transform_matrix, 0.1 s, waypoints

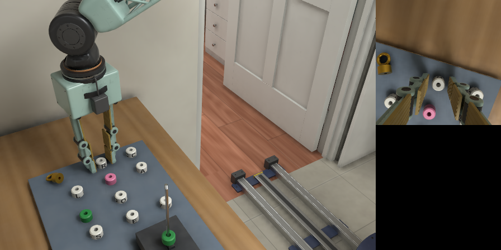R 915 -512 880, 0 0 -100, -99 -15 0, 41. Base. Camera 1092 203 1526, -40 -68 -61, -86 51 0
matrix: 0.150 -0.989 -0.003 0.915 -0.989 -0.150 -0.001 -0.512 0.001 0.003 -1.000 0.880; gripper: 0.041
base: 0.000 0.000 0.000

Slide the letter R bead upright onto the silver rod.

matrix: 0.147 -0.989 -0.003 0.915 -0.989 -0.147 -0.002 -0.512 0.002 0.003 -1.000 0.881
